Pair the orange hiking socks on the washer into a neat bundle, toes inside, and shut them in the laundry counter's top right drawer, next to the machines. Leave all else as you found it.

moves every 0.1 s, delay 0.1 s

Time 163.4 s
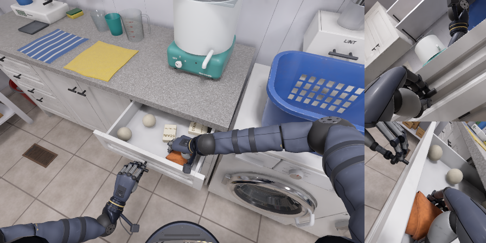C554 R497674333500600500417500556085t515497625i521596626m504597626r487597622l473596607e588587305 L459673319537544582482590460003t515459624i521440625m503442625r487441622l473444609e390613251 E500554

R500466500
R500462499
R501461498e508474507
R504462497e510474505
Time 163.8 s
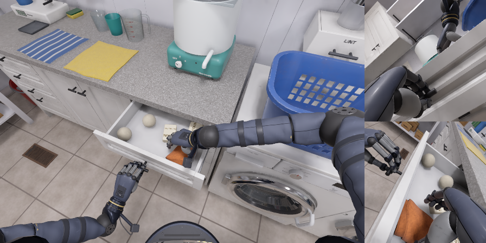C554 R497659333500600500417500556085t515497625i521596626m504597626r487597622l472597606e592578308 L459673319537544582482590460003t515459624i521440625m503442625r487441622l473444609e390613251 E500554

R510465493e515477500
R517469487e521480494
R524473481e528481488
R530476478
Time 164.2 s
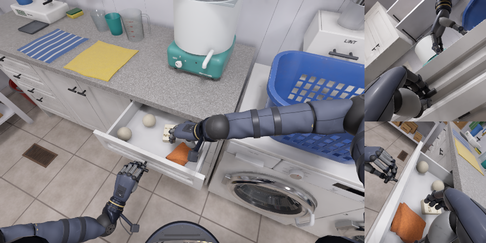C554 R503645329500600500417500556085t515497625i521596626m504597626r487597622l472598606e601569305 L459673319537544582482590460003t515459624i521440625m503442625r487441622l473444609e390613251 E500554

R534478475
R534479475 Lm501511494
R531482477
R526484480
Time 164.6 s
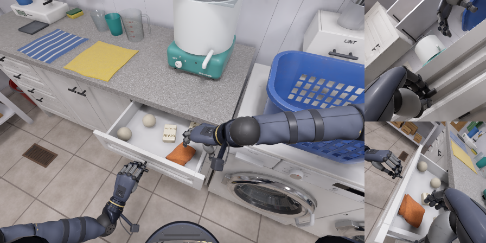C554 R517635318500600501417499556085t515497625i521596626m504597626r487597622l472598606e615563294 L459673319537544582482590460003t515459624i521441625m503443625r487441622l473444609e390613251 E500554

R519489485
R512493491
R505496496
R501499498
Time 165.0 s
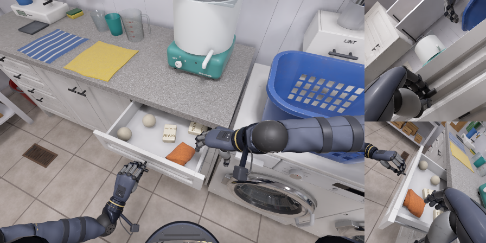C554 R524631313500600500417500556085t515497625i521596626m504597626r487597622l472598606e621560287 L459673319537544582482590460003t515459624i521441625m503443625r487441622l473444609e390613251 E500554

hold
hold
L499499501
L500500503
L502499508
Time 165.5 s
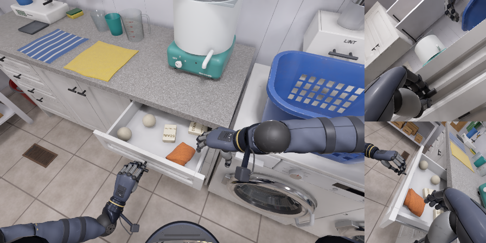C554 R524631313500600500417500556085t515497625i521596626m504597626r487597622l472598606e621560288 L459673319537544582482590460002t515459624i521441625m503443625r487441621l473444609e390613251 E500554

L505499513
L508500520
L509500524
L511500528
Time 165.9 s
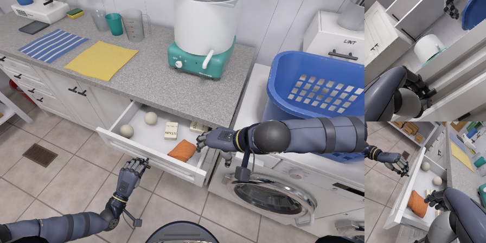C554 R525631313500600500417500556085t515497625i521596626m504597626r487597622l472598606e621560288 L462673325537543582482590461002t515460624i521441625m503443625r487441621l473444609e393615254 E500554

L512500531
L514500534
L515500537
L517500541
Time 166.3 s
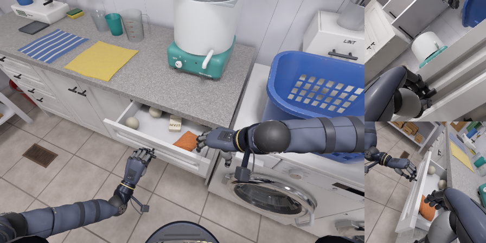C554 R524631313500600500417500556085t515497625i521596626m504597626r487597622l472598606e621560288 L467673336537543582482590461002t515460624i521441625m503443625r487441621l473444609e397617259 E500554

L518500543
L518500544
R500500501 L518500544
L517500541
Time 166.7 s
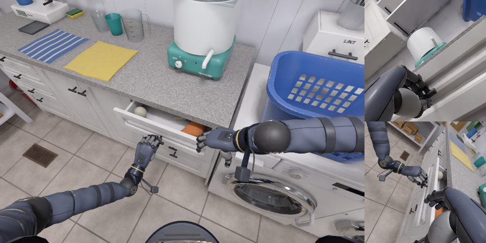C554 R524631313500600500417500556085t515497625i521596626m504597626r487597622l472598606e621560288 L474673353537543582482590461002t515460624i521441625m503443625r487441621l473444609e406619268 E500554

L516500538
L514500534
L513500531
L511500527
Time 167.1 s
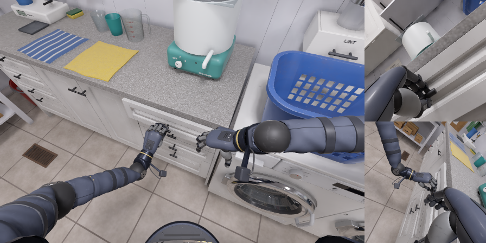C554 R524631313500600500417500556085t515497625i521596626m504597626r487597622l472598606e621560288 L482673369537543582482590461002t515460624i521441625m503443625r487441621l473444609e421619279 E500554

L509500523
L507500519
L505500515
L503500510
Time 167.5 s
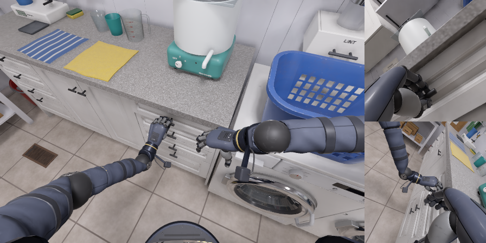C554 R524631313500600500417500556085t515497625i521596626m504597626r487597622l472598606e621560288 L485673377537543582482590461002t515460624i521441625m503443625r487441621l473444609e430618284 E500554

L501500504t504478490i499509497m501507496r501504498
L499500501t501492497i500503499m501502499r500501500
Lt500501500i500499500m500499500r500499500l500499500
Lt500502500i500498500m500498500r500498500l500497500
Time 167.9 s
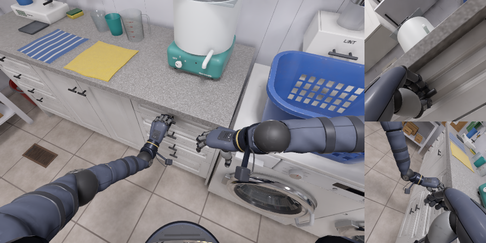C554 R524631313500600500417500556085t515497625i521596626m504597626r487597622l472598606e621560288 L486673378537544582482590461004t515461624i521441625m503443625r487440622l473444609e431618285 E500554

Lt500503500i500496500m499497500r500497500l500496500
Lt500503500i500495500m500496500r500496500l500495500
L500500499t500514500i500488500m500490500r500491500l500490500
Lt500512500i499487500r500493500
